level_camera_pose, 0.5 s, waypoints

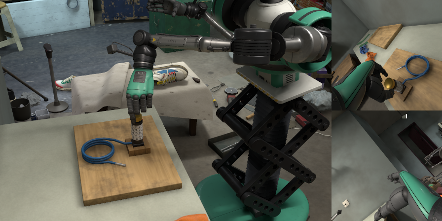R -14 489 1637, -45 0 -89, -84 -36 42, 96, tips 15 -12 123, 21 106 124, 4 106 125, -13 107 122, -28 104 102. L -88 627 1019, 0 100 1, 15 -1 99, 25, tips 15 -19 124, 15 -75 125, 6 -44 74, -10 -41 66, -22 -40 59. Base. Camera 1583, 0 52 86, 100 0 0
R496622659455500411416464542096t500500500i500500500m500500500r500500500l500500500 L478657505500600501515499599025t500500500i500500500m500500500r500500500l500500500 B500500500

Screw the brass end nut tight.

L478657505502600501426501568025r500501501l501501501 B500499500
